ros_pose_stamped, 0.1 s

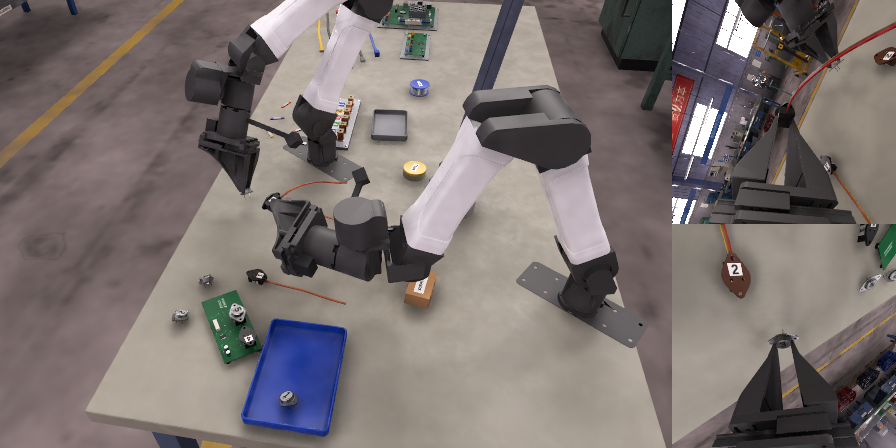R 277 -294 49, 46 12 -88, 77 44 46, 18. L 332 -122 128, 26 -96 -8, -26 1 -96, 16. Camera 728 402 676, -53 -52 -67, -70 72 -1
right_pose: {position: {x: 0.2774, y: -0.2942, z: 0.0491}, orientation: {x: 0.501, y: 0.830, z: 0.176, w: 0.168}}
right_gripper: {position: 0.0182}
left_pose: {position: {x: 0.3321, y: -0.1224, z: 0.1281}, orientation: {x: -0.186, y: 0.710, z: -0.679, w: 0.002}}
left_gripper: {position: 0.0164}

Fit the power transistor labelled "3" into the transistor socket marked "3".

right_pose: {position: {x: 0.2733, y: -0.2700, z: 0.0571}, orientation: {x: 0.523, y: 0.822, z: 0.217, w: 0.062}}
right_gripper: {position: 0.0082}
left_pose: {position: {x: 0.3320, y: -0.1224, z: 0.1281}, orientation: {x: -0.186, y: 0.710, z: -0.679, w: 0.002}}
left_gripper: {position: 0.0064}
